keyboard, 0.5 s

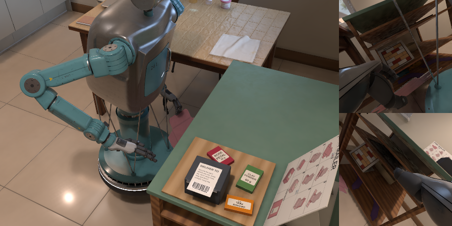R -182 1143 990, 17 98 -3, 96 -17 -20, 42, tips 57 91 69, 26 143 96, 4 153 102. L -18 1357 1536, 12 90 -41, -83 32 46, 50, tips 15 -14 124, 21 -79 125, 4 -80 125. Base. Camera 1780, -2 66 75, 100 2 0

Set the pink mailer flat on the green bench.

R> thumb -2 0 -1 L> d13 f26 s13 x13 thumb 0 -3 0 index 0 3 0 middle 0 4 0
